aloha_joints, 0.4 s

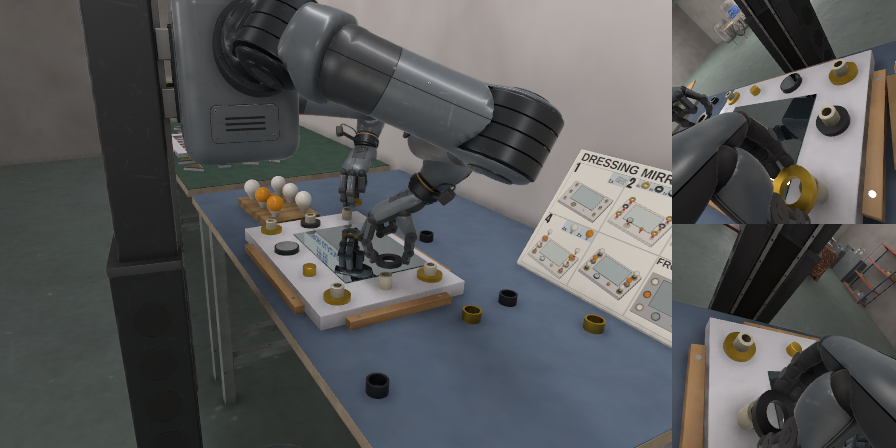R joints 55 52 -78 122 101 -68 -79, 319 -44 93, -1 1 -100, -87 50 1, 44, tips 17 10 124, 26 71 125, 6 71 124, -14 43 56. L joints 4 63 -18 110 97 -94 -100, 375 316 89, 0 0 -100, 61 79 0, 44, tips 17 -11 124, 26 -72 125, 6 -71 125, -13 -42 57. Torso joints 739. Base. Camera -57 -872 507, 29 89 -36, 95 -31 1
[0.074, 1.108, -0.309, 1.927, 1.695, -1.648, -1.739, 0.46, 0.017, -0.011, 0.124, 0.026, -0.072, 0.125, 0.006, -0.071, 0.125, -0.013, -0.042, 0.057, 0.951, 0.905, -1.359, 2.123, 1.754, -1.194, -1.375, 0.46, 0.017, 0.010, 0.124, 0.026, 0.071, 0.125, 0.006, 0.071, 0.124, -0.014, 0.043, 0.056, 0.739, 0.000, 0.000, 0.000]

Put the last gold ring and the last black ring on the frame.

[0.038, 1.110, -0.316, 1.928, 1.677, -1.630, -1.760, 0.30, 0.018, -0.025, 0.122, 0.025, -0.065, 0.124, 0.006, -0.064, 0.123, -0.013, -0.041, 0.057, 0.907, 0.931, -1.381, 2.135, 1.720, -1.159, -1.414, 0.31, 0.018, 0.026, 0.123, 0.025, 0.063, 0.123, 0.006, 0.064, 0.122, -0.013, 0.042, 0.057, 0.739, 0.000, 0.000, 0.000]
